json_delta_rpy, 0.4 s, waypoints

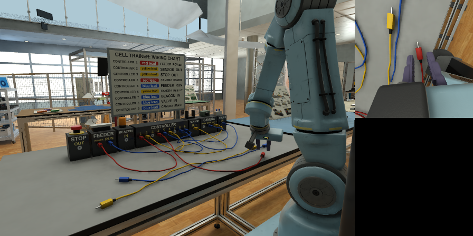R 338 -198 43, 20 -41 -89, -90 -43 0, 25. Base. Camera -112 507 293, 81 -56 -17, -57 -82 -1

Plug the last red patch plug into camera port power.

{"arm": {"position": {"x": 2.8, "y": 0.5, "z": -24.0}, "rotation": {"roll": 0.0, "pitch": 0.0, "yaw": -0.5}, "grip": 0.00}, "base": {"forward": 0.0, "left": -0.3, "turn_left": 0.0}}
